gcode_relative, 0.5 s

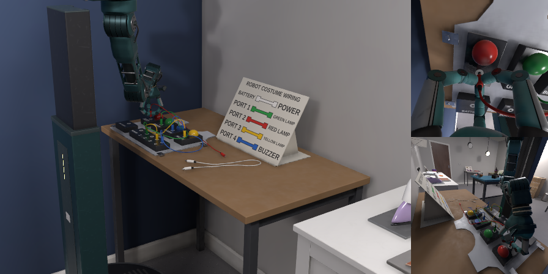R 383 379 51, -2 -2 -100, -27 -96 2, 7, tips 0 -12 132, 11 6 135, -10 6 136. Base. Camera -753 -1921 825, 50 80 -33, 85 -53 0

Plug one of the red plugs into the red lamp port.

G91 G1 X-0.3 Y-0.4 Z-9.8 A-0.2 B0.1 C0.0 S0.0
M100 (index) 0.9 0.5 0.5
